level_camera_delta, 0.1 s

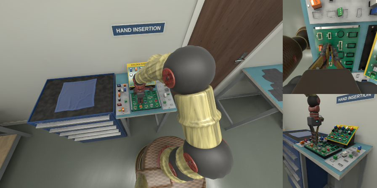R -9 760 431, 0 100 0, -14 0 99, 5. Camera 821, 0 83 55, 100 0 0

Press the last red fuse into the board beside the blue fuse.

R500511500500500500495
